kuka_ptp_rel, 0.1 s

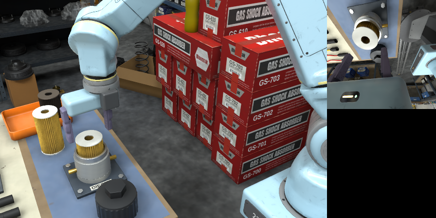R joints 55 25 23 108 -28 57 -136, 425 -287 138, 1 0 -100, -100 -7 0, 72. Torso joints 469. Base. Camera 602 270 524, -42 -74 -52, -87 50 0

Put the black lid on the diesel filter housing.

PTP_REL {A1 -1.24, A2 -1.37, A3 0.63, A4 2.12, A5 0.62, A6 -1.04, A7 1.62}
